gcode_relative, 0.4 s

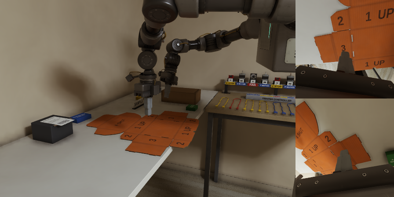R 557 -296 898, 7 37 -93, -40 -84 -36, 0. L 547 95 918, 0 0 -100, -41 -91 0, 0. Base. Camera 285 958 1191, 28 -93 -23, -96 -29 0

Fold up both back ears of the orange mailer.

T1 G91 G1 X30.0 Y25.4 Z-36.0 A-11.4 B0.9 C11.8 S0.3
T2 G91 G1 X45.7 Y29.5 Z-46.6 A-0.2 B0.2 C11.7 S0.0
